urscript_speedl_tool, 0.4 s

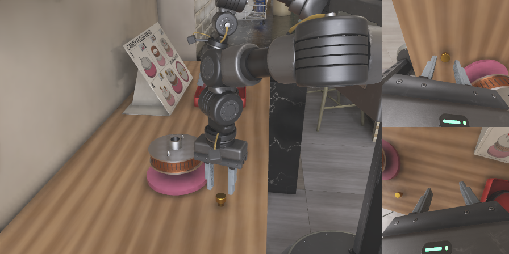R 25 413 1111, -33 94 -9, -27 0 96, 66. L 47 506 686, 0 100 0, -91 0 42, 42. Base. Camera 562, -2 45 89, 100 5 0

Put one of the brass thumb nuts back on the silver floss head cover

speedl(in_tool([0.000, 0.000, 0.000, 0.00, 0.00, 0.00]), a=5) # right
rq_move(102) # right
speedl(in_tool([0.000, 0.001, 0.062, 0.00, 0.00, 0.00]), a=5) # left
rq_move(159) # left
set_base([0.000, 0.000, 0.000])
